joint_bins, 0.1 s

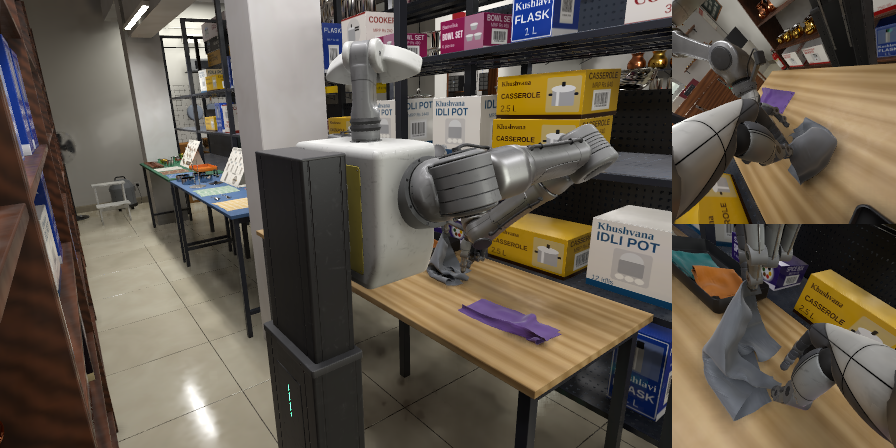R joints 93 21 -117 109 29 -48 129, 539 138 54, -12 18 -98, 95 31 -5, 16, tips 15 28 134, 16 73 136, 7 47 81, -11 43 72. L joints 67 69 -69 103 124 -70 -81, 567 260 149, 6 -3 -100, 47 88 0, 0, tips 19 -53 133, 17 -66 135, 7 -49 67, -11 -47 60. Torso joints 732. Base. Camera -484 -735 597, 50 82 -28, 84 -54 -6

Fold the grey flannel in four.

127 127 128 127 128 128 128 40 128 128 128 128 128 128 128 128 128 128 128 128 128 128 128 128 128 128 128 1 128 128 128 128 128 128 128 128 128 128 128 128 128 128 128 128
